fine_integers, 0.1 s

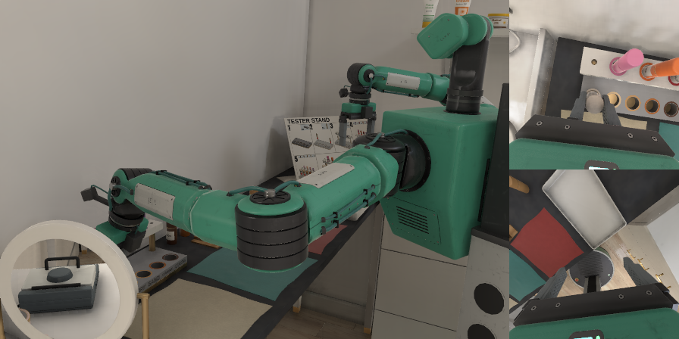R 486 -122 266, 0 0 -100, 0 -100 0, 110. L 354 727 89, 30 18 -94, 48 -88 -1, 29. Base. Camera -581 1009 567, 79 -55 -26, -56 -83 3
48567,-12217,26607,31410,-6,-39,11000,35379,72696,8890,-29039,-7427,-5190,2906,0,0,0

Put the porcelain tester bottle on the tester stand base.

48582,-12223,26595,31420,-5,-23,11000,35427,72687,8495,-29038,-7427,-5187,20,-3,-1,0
